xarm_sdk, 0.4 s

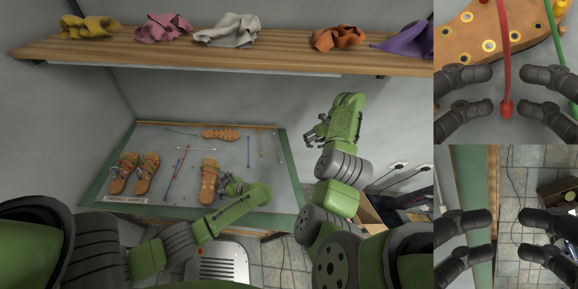R 595 -458 150, 1 0 -100, 0 -100 0, 21, tips 18 -18 131, 18 18 131, -18 19 131, -18 -19 131. L 403 -2 37, 41 55 -73, 80 -60 0, 21, tips 19 18 130, 18 -19 130, -18 -19 131, -18 19 131. Base. Camera 109 3 730, 62 4 -78, 6 -100 0
right.set_servo_cartesian([595.3, -458.0, 150.0, 179.9, -0.4, 0.2])
right.set_gripper_position(139)
right.move_thumb(18.3, -18.3, 130.7)
right.move_index(18.4, 18.4, 130.7)
right.move_middle(-18.4, 18.5, 130.6)
right.move_ring(-18.4, -18.9, 130.7)
left.set_servo_cartesian([403.1, -2.2, 37.4, -179.9, -43.3, 52.8])
left.set_gripper_position(143)
left.move_thumb(18.7, 18.3, 130.4)
left.move_index(18.4, -18.9, 130.3)
left.move_middle(-18.4, -18.7, 130.6)
left.move_ring(-18.4, 18.9, 130.7)
base.move(0.0, 0.0, 0.0)

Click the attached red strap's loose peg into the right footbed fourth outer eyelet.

right.set_servo_cartesian([595.4, -458.4, 149.7, 179.9, -0.4, 0.2])
right.set_gripper_position(143)
right.move_thumb(18.3, -18.9, 130.8)
right.move_index(18.4, 18.9, 130.4)
right.move_middle(-18.4, 19.0, 130.7)
right.move_ring(-18.4, -19.5, 130.6)
left.set_servo_cartesian([404.8, -1.1, 34.9, -179.9, -43.2, 52.8])
left.set_gripper_position(144)
left.move_thumb(18.7, 18.4, 130.4)
left.move_index(18.4, -18.4, 130.8)
left.move_middle(-18.4, -19.3, 130.6)
left.move_ring(-18.4, 19.3, 130.8)
